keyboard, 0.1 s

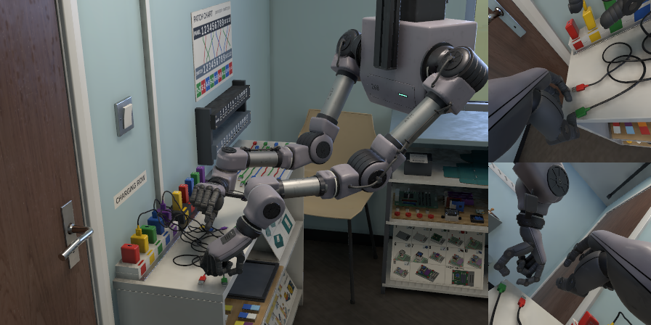R -117 658 1391, -28 57 -77, -2 -81 -59, 7, tips 21 28 125, 22 66 125, 5 34 76, -11 32 67, -26 33 61. L -72 763 1288, -3 100 0, 98 3 21, 12, tips 15 -27 109, 23 -66 110, 5 -44 74, -11 -40 66, -27 -38 60. Base. Camera 785, -1 34 94, 100 3 0

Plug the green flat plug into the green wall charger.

L> f3 w1 q2
